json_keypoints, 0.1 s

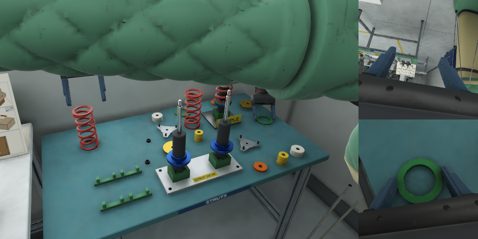R 791 -169 16, -69 18 -71, 26 97 0, 81. L 542 643 388, -71 0 -70, 0 -100 0, 80. Camera -136 605 744, 79 -27 -55, -31 -95 2
{"right": {"points": [873.2, -190.2, 101.1, 777.8, -217.5, 16.6, 804.0, -119.6, 16.3]}, "left": {"points": [627.0, 643.0, 472.2, 541.7, 593.3, 387.7, 542.0, 693.0, 387.6]}}

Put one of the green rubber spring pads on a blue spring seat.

{"right": {"points": [872.7, -190.0, 107.1, 778.6, -212.4, 22.5, 802.2, -124.0, 22.4]}, "left": {"points": [627.2, 643.0, 472.0, 541.9, 593.3, 387.5, 542.2, 693.1, 387.5]}}
